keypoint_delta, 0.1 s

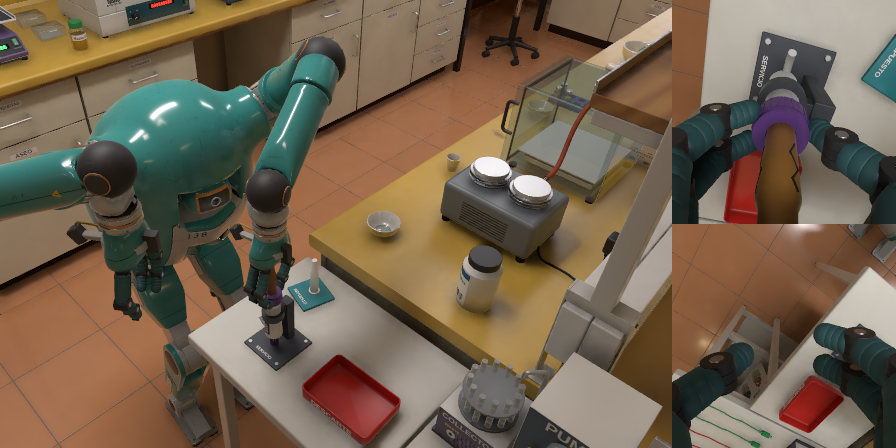R -271 666 619, 1 100 0, 10 0 100, 39, tips 0 -29 145, 12 27 147, -12 27 147. L -92 810 774, -1 100 0, 53 0 85, 29, tips 0 23 145, 12 -23 146, -12 -24 147. Base. Camera 968, 2 64 77, 100 -3 0

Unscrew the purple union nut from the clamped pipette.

R500500500499499496500499505t500500500i500500500m500500500 L501498499483500492515500509t500489496i500508497m500509497 B500500500
